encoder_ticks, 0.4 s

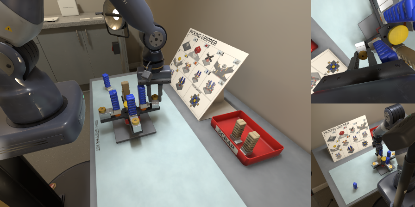R joints 1 39 106 0 35 -78, 433 -8 118, 0 0 -100, -97 24 0, 25. Torso joints 538. Base. Camera 293 -478 466, 23 76 -61, 95 -31 -3
2063,2491,3259,2052,2441,1165,25,538,0,0,2048

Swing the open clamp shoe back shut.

2064,2481,3258,2051,2452,1204,0,538,0,0,2048
